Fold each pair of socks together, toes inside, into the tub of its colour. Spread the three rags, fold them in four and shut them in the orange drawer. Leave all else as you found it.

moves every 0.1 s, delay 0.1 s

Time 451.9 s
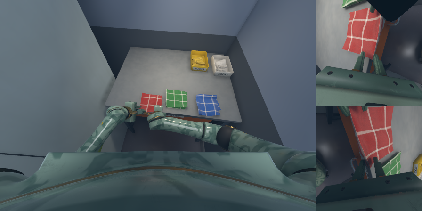C560 R502657329501579562510438578026e571605275 L473657333535576555490562422026e422613238 E500560

R499497492499500500504 L499497492499500500504e500501493
R498492479497500500500 L497492479497500500500e497499484
R497487474495500501505 L497487474495500501505e495498484
R497485480493500501500 L498484479493500501500e496498494
R498484488491500501505 L499483487491500501505e498500504
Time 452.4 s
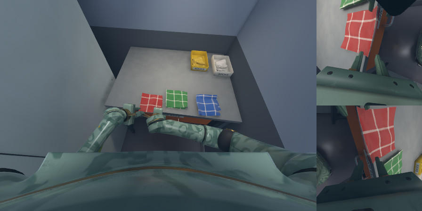C560 R502655322500581559510442581035e572607272 L472654326534578552490558419035e421613233 E500560

R498482493490500501500 L499482493490501501500e501501511
R499485495492500501500 L499485496492501501500e502501511
L500491498e501500507
R500498499
hold
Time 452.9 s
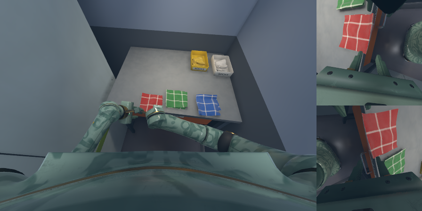C560 R501647318499588547511453588040e571608270 L472647322533585541489547413040e420612236 E500560

hold
E494498
E476494
E447489
E415482
E385476
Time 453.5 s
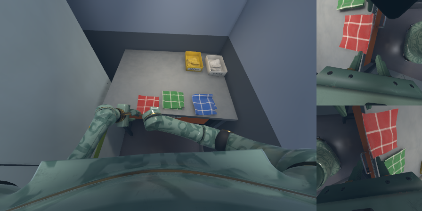C559 R494648317495588547504453588040e567608275 L465647319530585544496547412040e421613229 E495559

E362471
E346468
E338466
E340467
L501500500 E352469
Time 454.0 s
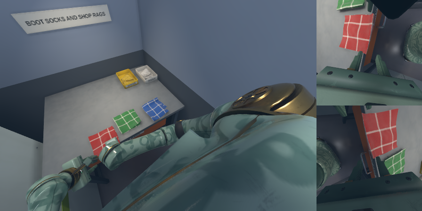C551 R442650288465588532445453569040e525611304 L419649270494585553554547431040e444615173 E455550

E372473
E400479
E433486
hold
hold
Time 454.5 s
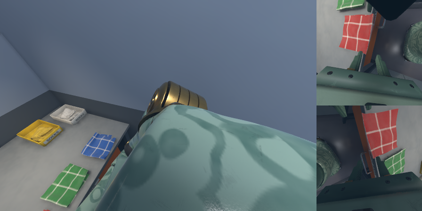C543 R421653238453588505414453521040e477613301 L413652210463585538585547478040e493618148 E417543

hold
hold
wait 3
E506501
E524505
E552511
